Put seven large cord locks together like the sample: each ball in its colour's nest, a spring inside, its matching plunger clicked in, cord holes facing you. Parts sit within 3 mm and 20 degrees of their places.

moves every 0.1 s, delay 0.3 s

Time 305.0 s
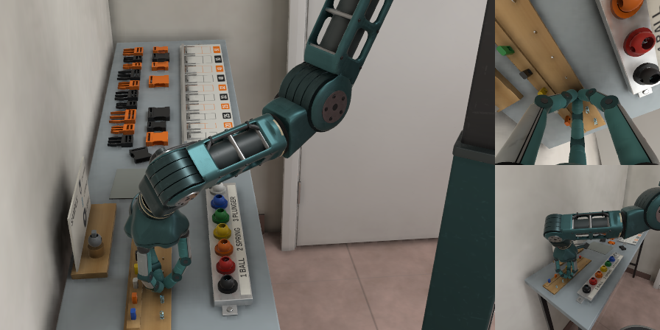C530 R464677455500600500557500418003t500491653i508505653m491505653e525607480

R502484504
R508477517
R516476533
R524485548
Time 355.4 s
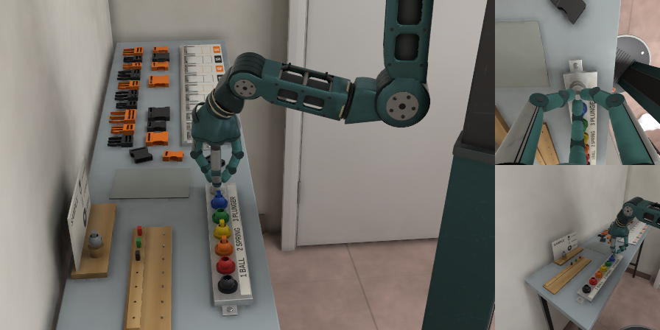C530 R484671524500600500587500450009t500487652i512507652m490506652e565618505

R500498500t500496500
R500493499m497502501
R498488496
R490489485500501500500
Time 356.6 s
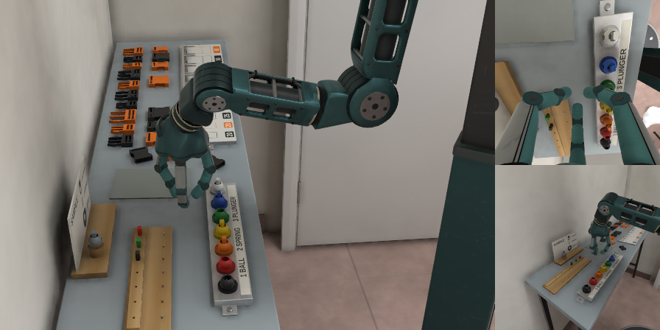C530 R469666499500600500585500447023t500480652i517510652m483510652e550618505

R473504457499501500500
R482508470499501501500
R490511484
R497508495
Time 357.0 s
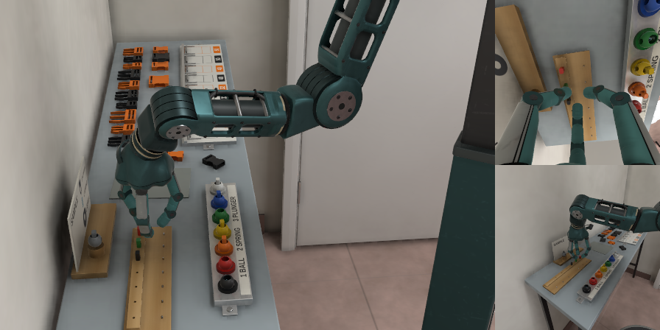C530 R456667478501600501584500445023t500480652i517510652m483510652e533614496

hold
hold
R500500500
R500502500t500503500i498499500m503498500
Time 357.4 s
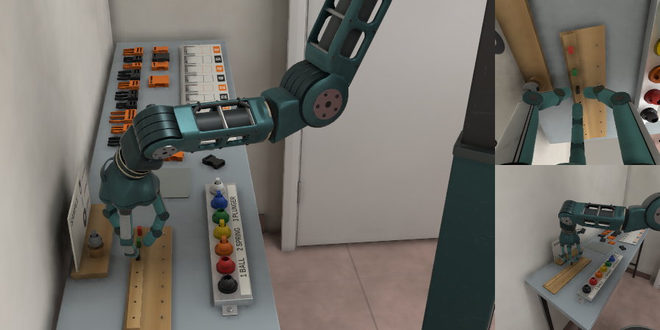C530 R452670472500600500583500445023t500480652i517510652m483510652e526610491

R500509500t500504500i493496500m504498500
R500515500t500504500i497498500m504498500
R500511500t500504500i496498500m504497500
R500504500500501500500t500504500i496498500m504498500
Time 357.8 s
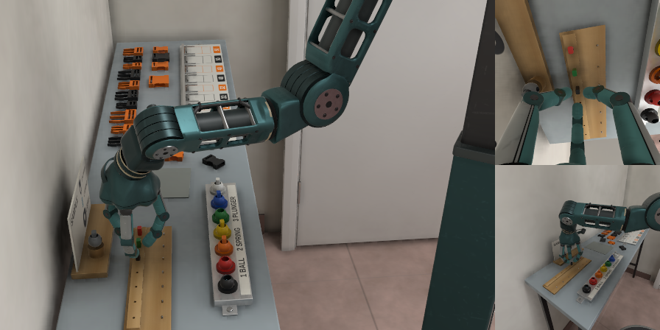C530 R452671472500600500583500445021t500482652i516509652m484509652e526610491

Rt500504500m504498500
Rt500502499i497498498m504498498
Rt500505498i493496496m508496496
Rt500506497i493496496m508495495
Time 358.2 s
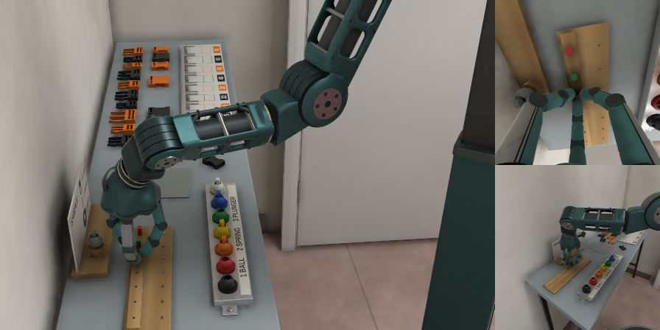C530 R452675472500600500583500444010t500487652i511506652m488507653e526610491

Rm507496496
R500499500
R500493500
R503486499t500504498i495497498m505497498
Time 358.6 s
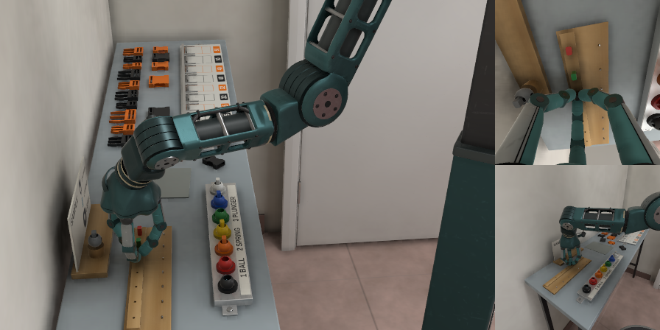C530 R452675472500600500583500444006t500488652i509505651m491505652e526610490

R512480495i496498498m503498498
R522478490
R536484483i496497498m504497498
R546492478i495497497m505497497
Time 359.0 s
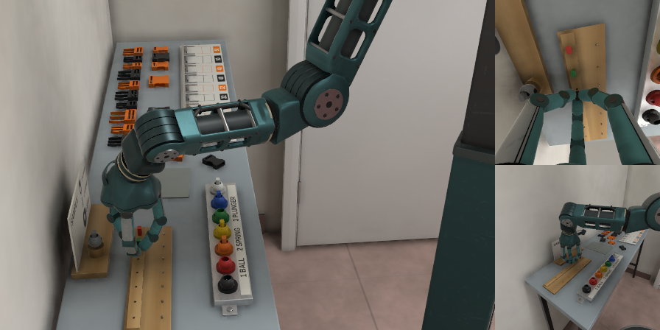C530 R453671471500600500583500444006t500488652i510506652m490506652e526610491

R551498476500501499500t500505498i494496497m506496497
R550500476i494496496
R547501478500501499500
R541501481t500506497i494496497
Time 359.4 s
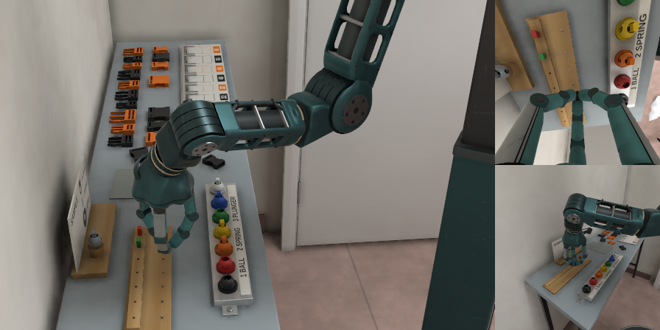C530 R469665464499600500583501444006t500488652i510505652m490506652e536614491

R529503486i495496497
R517504491
R507503496
R502501499
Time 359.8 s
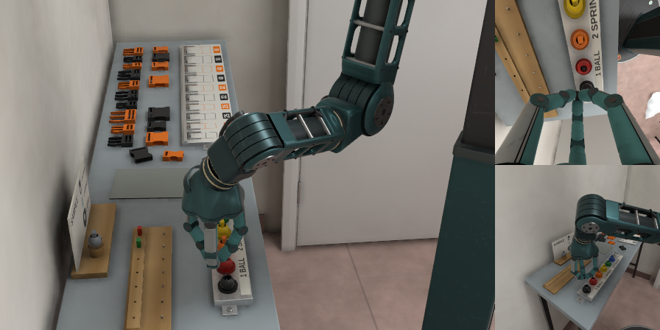C530 R488665455500600500582501443006t500488652i509505651m490506652e546616493

hold
hold
R500504500
R500508500
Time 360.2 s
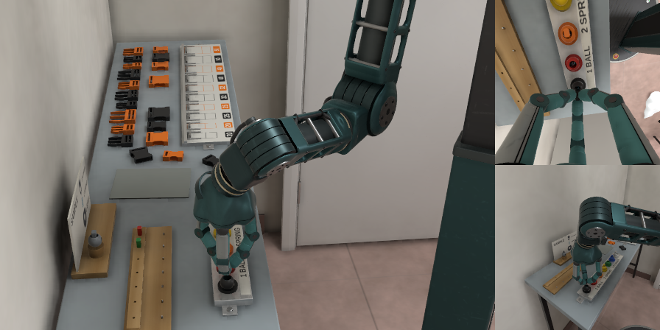C530 R491666453500600500582500443006t500488652i509505651m490506652e547616493

R501510500
R500509500
R500507500
R500505500
Ri494495497m506496497
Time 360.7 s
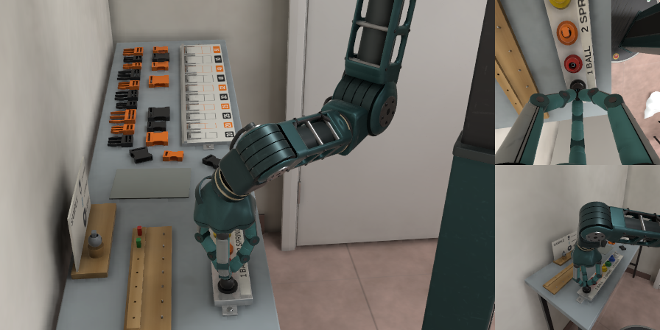C530 R491669453500600500582500443006t500488652i509505651m490506652e547616493

Ri494495497
Ri494495497
Ri495495497
R500500500500501500500t500504498i496496498m504497498
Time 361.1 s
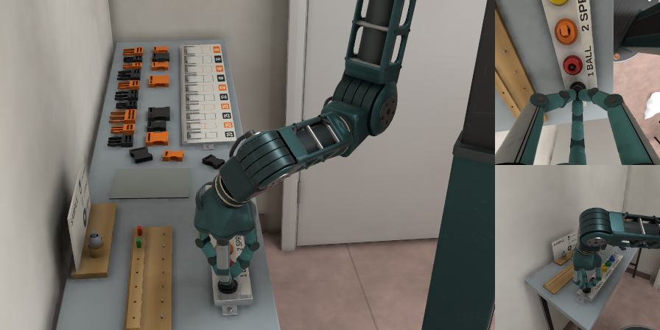C530 R491671453500600500582500443006t500488652i509505651m490505652e547616494

R500500500500502500500t500501499i499499499m502499499
R500500500500502500500t500499500i501500500m499500500
Rt500499500i501501500m499501500
Rt500498500i502501500m498501500
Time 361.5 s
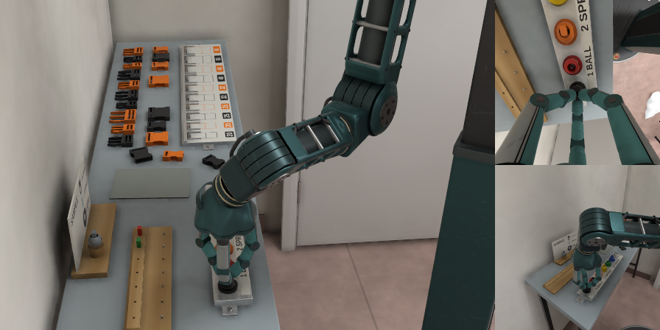C530 R491671453500600500582500442006t500488652i510506652m490506652e547616494

Rt500498500i502501500m498501500
Rt500494500i505503500m495503500
Ri506503500m494503500
R500499500
R499494500
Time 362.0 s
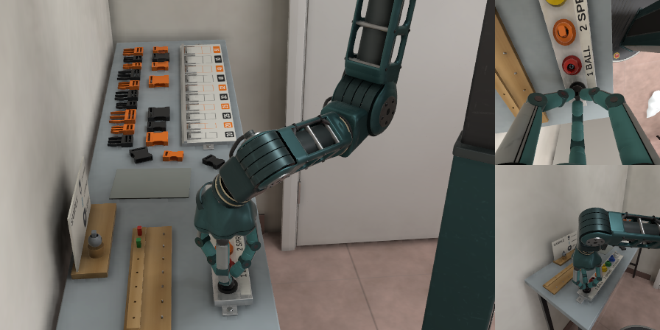C530 R491671453500600500581500441011t500485652i512507652m488507652e547616493

R497488502
R486488510500499500500
R474492519500497500500
R462496526500496500500
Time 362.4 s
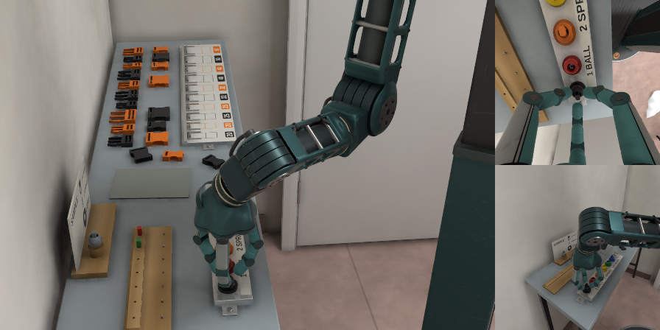C530 R491670453500600500581500441023t500480652i517510652m483510652e547616493

R454498531500495500500t500499500
R450499534500495501500
R450500535500495501500
R453502533500495501500
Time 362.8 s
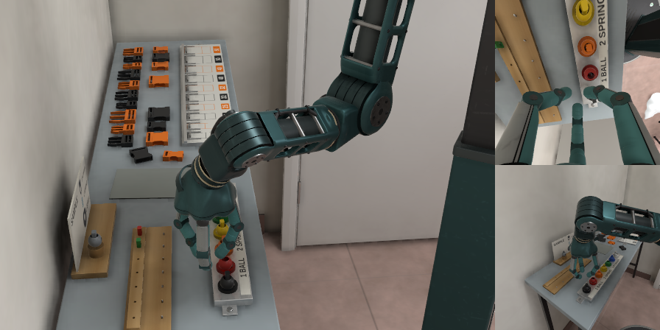C530 R481666460501600500583499444023t500480652i517510652m483510652e544616494

R458504529500496501500
R470509521501497501500
R483511512501498501500
R494508504
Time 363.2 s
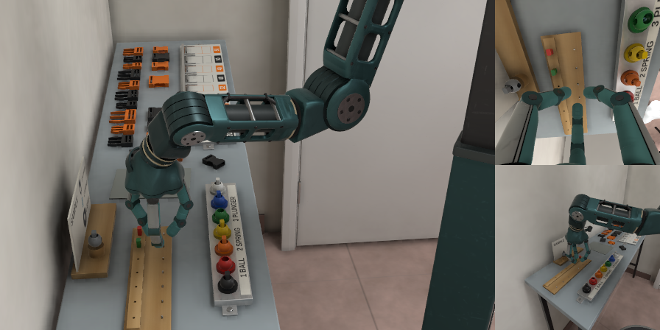C530 R460667475501600499587499450024t500479652i517510652m483510652e534614495

hold
R500500500500500500500
R500500500
hold
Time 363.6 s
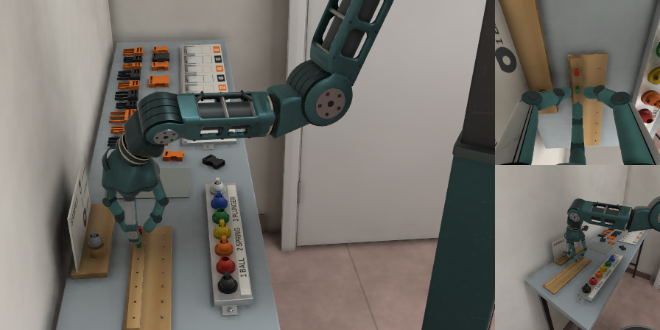C530 R451670481500600500588500453024t500479652i517510652m483510652e528612495

R500502500t500502500i499499500m502499500
R500508499t500507500i494496500m504498500
R501514499t500509500i492496500
R500512500t500504500i496498500m504498500
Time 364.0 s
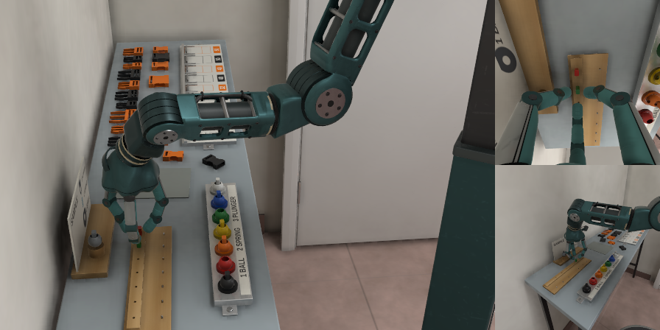C530 R451670481500600500588500453024t500479652i517510652m483510652e528612495

Rt500504500i497498500m504498500
R500501500t500499500i500500501m504498500
Rt500501500i498499499m501499499
Rt500503498i494497496m504498497
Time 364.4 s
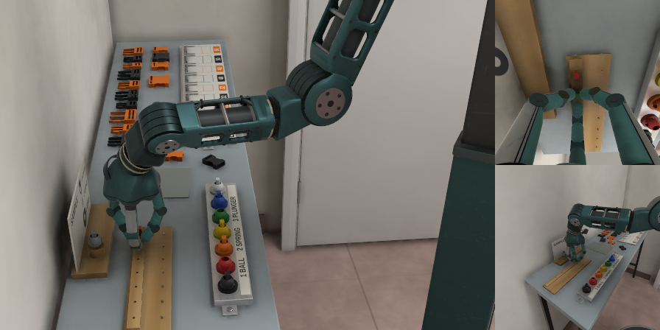C530 R451675481500600500588500453011t500487652i511507652m486508652e528612495

R500500500t500503499i496498498m501499499
Rt500503499m502499499
R500498500t500503499i496498499m502499499
R500492501t500504498i495497497m504498498
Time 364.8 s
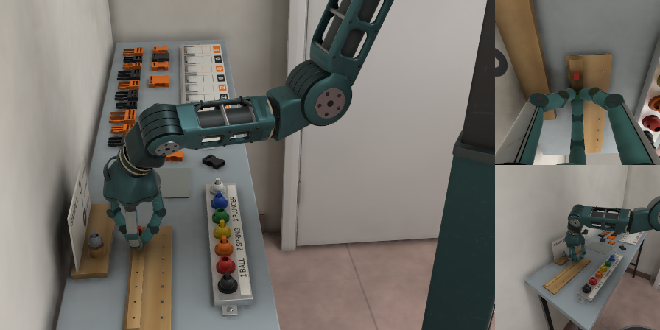C530 R451675481500600500588500453008t500487652i510506652m490506651e528612495

R504484502
R517478509500499500500i495497498
R531477518500498500500m503498499
R545486526500498500500i495497498
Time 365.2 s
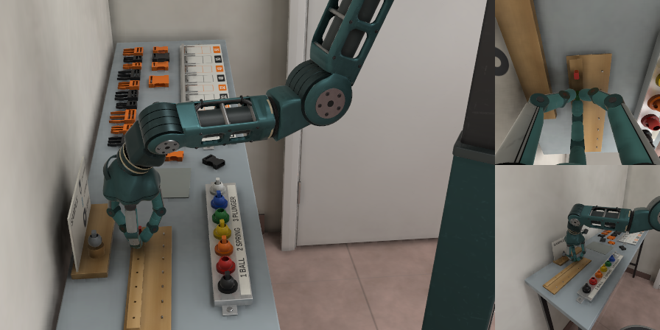C530 R451674481500600500588500453007t500488652i510506652m490506651e528612495

R554495531500498500500t500505498i494497497m504498498
R556499532500497499500i493496496m505497497
R552500529
R538503521500498499500t500506497
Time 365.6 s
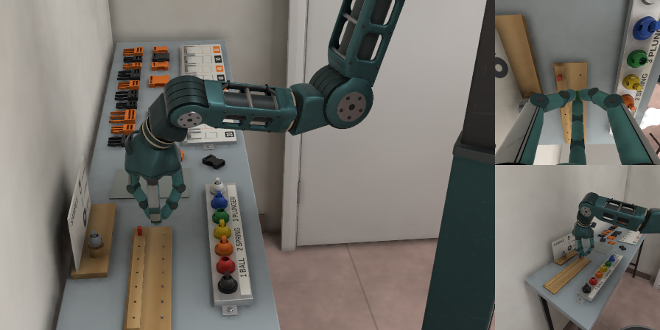C530 R463665487499600500589500455006t500488652i510506652m490506651e541616500

R523504512
R510503506t500505498i495497497m503498498
Rt500504499i496497498m502499499
hold
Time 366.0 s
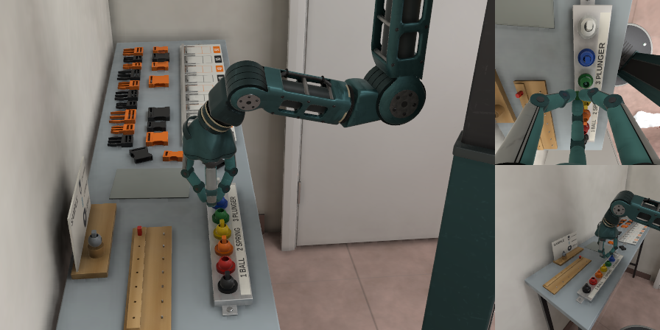C530 R484665499500600500591500458006t500488652i510506652m491505651e563618507

Rt500504498
R500501500
R500504500
R500508499
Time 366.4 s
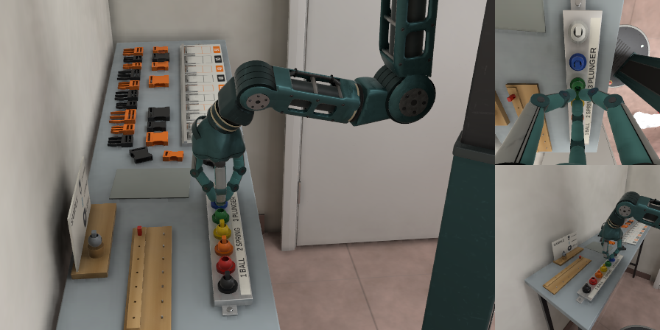C530 R487666501500600500591500458006t500488652i510506652m490506651e566618508

R500510500
R500509500
R500507500
R500505500
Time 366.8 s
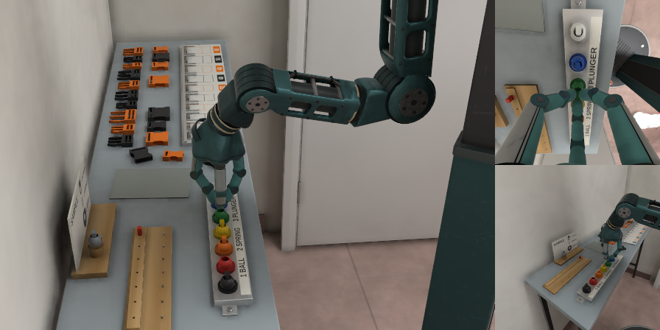C530 R487668501500600500591499458006t500488652i510506652m490506651e566618508

hold
hold
Rt500504498i494496497m503498499
Rt500503499i496498498m502499499
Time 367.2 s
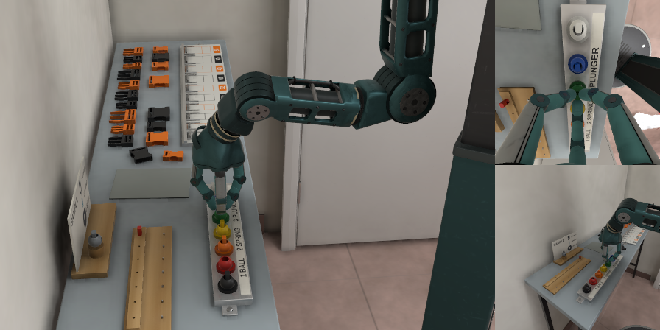C530 R487671501500600500591499458006t500488652i510506652m490506651e566617508

R500501500500501500500t500501500i499499500m501500500
R500501500500502500500t500499500i501500500m499500500
Rt500499500i501501500m499501500
R500501500500501500500t500498500i502501500m498501500
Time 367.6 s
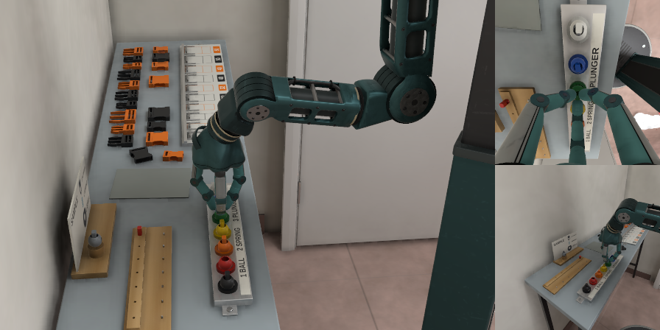C530 R486671501500600500591500458006t500488652i510506652m490506651e566617508

Rt500498500i502501500m497501500
Rt500494500i506503500m494503500
Rm495503501
R500498500t500496500
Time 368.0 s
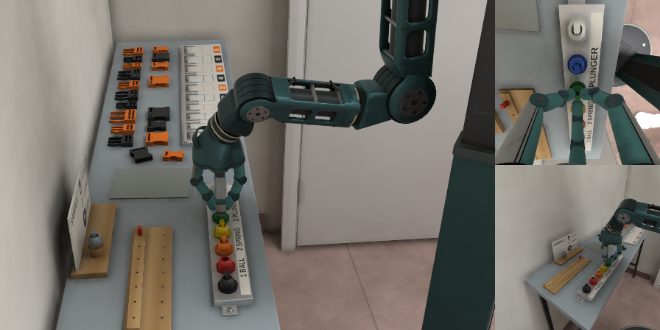C530 R487671501500600500590500456010t500486652i512507653m489506651e566618508

R499493499t500498500m498501501
R496488498
R482488495m499501500
R467492490500499500500
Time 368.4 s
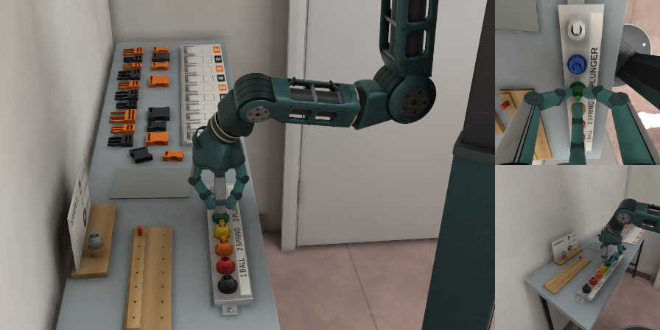C530 R487671501500600500590500456021t500481652i517510653m484509652e566618508

R452496486
R443499483500499500500
R442501483
R448504484
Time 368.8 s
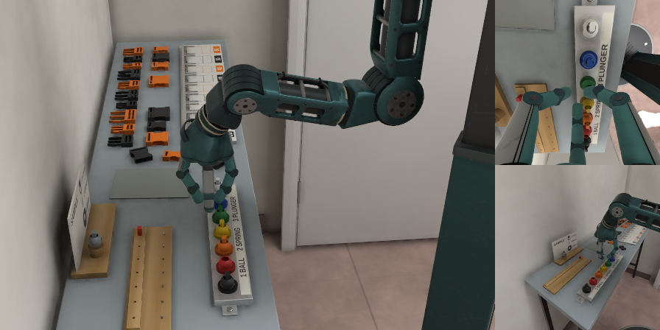C530 R479667498500600500590500457023t500480652i517510653m483510652e559618506

R464508489
R480511494500499501500
R492508498
hold
